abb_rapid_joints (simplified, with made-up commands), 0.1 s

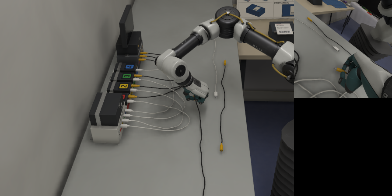R joints -3 104 94 -67 105 38, 309 -455 882, 2 -21 -98, -86 49 -12, 0, tips 18 37 106, 19 56 108, 7 45 63, -10 42 57, -22 42 51. Torso joints 193. Base. Camera 1033 451 1815, -38 -69 -62, -84 54 -8
MoveAbsJ [-2.6,103.9,94.2,-67.4,105.4,37.8], v10, fine, tool0;
g_MoveTo 0.0;
Set_thumb [17.6,36.5,105.7];
Set_index [18.5,55.7,108.3];
Set_middle [6.6,44.8,62.7];
Set_ring [-10.3,42.3,56.7];
Set_little [-22.0,41.6,51.2];
Set_torso [192.8];
Set_base [0.0,0.0,0.0];

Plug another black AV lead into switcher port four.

MoveAbsJ [-1.6,103.6,93.1,-68.9,105.7,33.9], v100, fine, tool0;
g_MoveTo 0.4;
Set_thumb [20.6,58.6,90.6];
Set_index [23.5,34.7,91.3];
Set_middle [6.6,44.8,62.6];
Set_ring [-10.6,42.6,56.4];
Set_little [-21.7,41.6,51.0];
Set_base [0.1,0.0,0.0];
